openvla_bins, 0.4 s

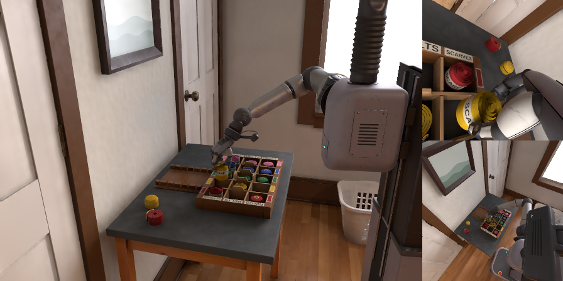R 38 100 1327, 2 93 36, -88 18 -44, 29, tips 13 10 104, 13 66 105, 5 38 53, -8 36 47. Base. Camera 679, -2 -93 -36

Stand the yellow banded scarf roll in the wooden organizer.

127 161 141 128 128 128 42 128 129 128 128 128 128 128 128 128 128 128 128 128 128 128
